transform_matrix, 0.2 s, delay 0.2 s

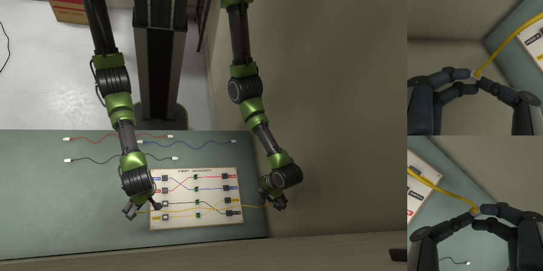R 729 -85 229, 45 -30 -84, 60 -60 53, 1, tips 0 -10 130, 12 15 131, -12 1 127. L 722 461 232, 43 39 -81, -59 -56 -58, 2, tips 0 11 130, 12 -15 131, -12 -1 127. Base. Camera 844 -7 1162, -41 19 -89, 7 98 18
right matrix: 0.662 0.602 0.446 0.729 0.744 -0.598 -0.299 -0.085 0.086 0.529 -0.844 0.229; gripper: 0.001; thumb: 0.000 -0.010 0.130; index: 0.012 0.015 0.131; middle: -0.012 0.001 0.127
left matrix: 0.682 -0.588 0.435 0.722 -0.731 -0.564 0.385 0.461 0.019 -0.581 -0.814 0.232; gripper: 0.002; thumb: 0.000 0.011 0.130; index: 0.012 -0.015 0.131; middle: -0.012 -0.001 0.127
base: 0.000 0.000 0.000

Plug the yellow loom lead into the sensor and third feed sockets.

right matrix: 0.663 0.602 0.446 0.729 0.744 -0.598 -0.298 -0.086 0.087 0.529 -0.844 0.221; gripper: 0.000; thumb: 0.000 -0.005 0.127; index: 0.012 0.001 0.123
left matrix: 0.683 -0.588 0.434 0.723 -0.731 -0.564 0.385 0.461 0.019 -0.580 -0.814 0.223; gripper: 0.000; thumb: 0.000 0.006 0.127; index: 0.012 -0.002 0.124; middle: -0.012 -0.001 0.128
